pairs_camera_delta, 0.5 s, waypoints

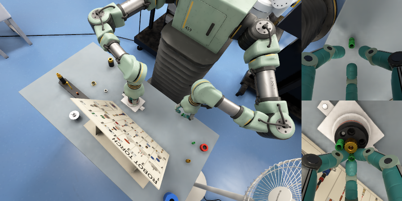R -88 -8 731, -13 42 90, 91 40 -6, 7, tips 0 -13 146, 11 6 147, -8 4 144. L 176 63 761, -12 42 90, 38 86 -34, 24, tips 0 21 146, 17 -10 146, -17 -10 146. Base. Camera 744, 12 -42 -90

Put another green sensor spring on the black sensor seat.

R: position x=+1 y=-3 z=-7 grip=+7 thumb thumb_x=+0 thumb_y=-4 thumb_z=+0 index index_x=+4 index_y=+2 index_z=+0 middle middle_x=-4 middle_y=+1 middle_z=+0 | L: position x=+0 y=+11 z=+22 grip=-7 thumb thumb_x=+0 thumb_y=-6 thumb_z=+0 index index_x=-4 index_y=+2 index_z=+0 middle middle_x=+3 middle_y=+2 middle_z=+0 | base forward=+0 left=+0 turn_left=+0.0
